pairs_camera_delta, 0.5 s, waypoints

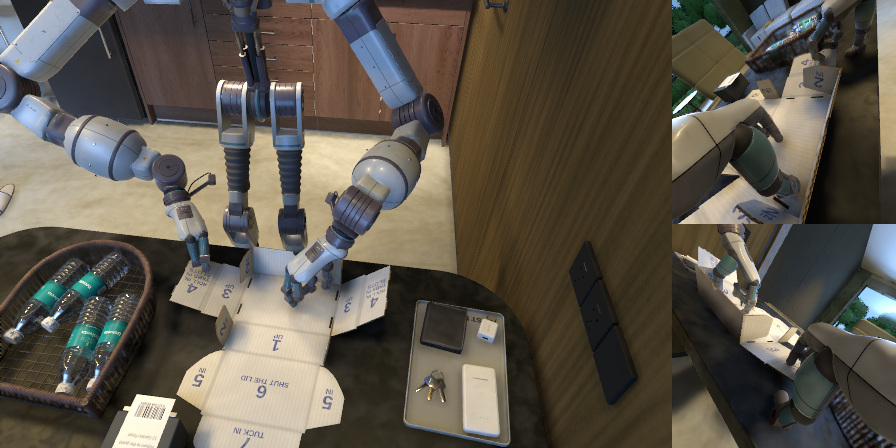R -328 106 1169, 15 92 36, 35 30 -89, 31, tips 24 22 136, 24 94 138, 8 54 93. L -64 162 1107, 0 71 70, 83 -39 40, 45, tips 22 -13 154, 20 -102 154, 8 -54 91. Base. Camera 910, 0 -72 -70

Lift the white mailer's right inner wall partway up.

R: position x=+0 y=-6 z=-52 rotation rx=+0.4 ry=-3.0 rz=-3.1 thumb thumb_x=+0 thumb_y=+0 thumb_z=+0 index index_x=+0 index_y=+0 index_z=+0 middle middle_x=+0 middle_y=+0 middle_z=+1 | L: position x=+1 y=+10 z=+14 rotation rx=+0.3 ry=+0.3 rz=+0.4 grip=+2 thumb thumb_x=-1 thumb_y=+1 thumb_z=+0 index index_x=+1 index_y=-2 index_z=+0 middle middle_x=+0 middle_y=+0 middle_z=+0 | base forward=+0 left=+0 turn_left=+0.0
